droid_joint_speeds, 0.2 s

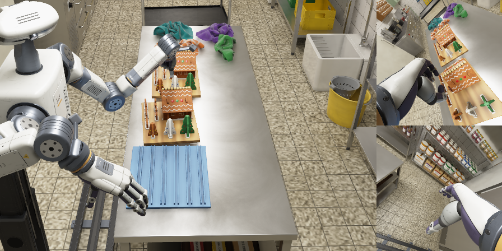R joints 52 117 -26 108 113 -74 5, 365 -507 1430, 0 0 -100, 100 0 0, 96, tips 15 -12 123, 21 106 124, 4 106 125, -13 107 122, -28 104 102. L joints 26 28 19 97 -22 -115 55, 464 580 1138, 0 1 -100, 10 -99 -1, 16, tips 17 -25 107, 17 -69 108, 6 -43 74, -10 -41 66, -22 -39 60. Torso joints 898. Base. Camera 511 -1254 2189, 1 81 -59, 100 -1 1

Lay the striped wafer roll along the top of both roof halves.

[0.00, 0.00, 0.01, 0.00, 0.00, -0.01, 0.00, 0.00, 0.000, 0.000, 0.000, 0.000, 0.000, 0.000, 0.000, 0.000, 0.000, 0.000, 0.000, 0.000, 0.000, 0.000, 0.000, 0.01, -0.05, 0.03, 0.04, -0.07, -0.01, -0.06, 0.83, 0.000, 0.000, 0.000, 0.000, 0.000, 0.000, 0.000, 0.000, 0.000, 0.000, 0.000, 0.000, 0.000, 0.000, 0.000, -0.003, 0.000, 0.000, 0.00]
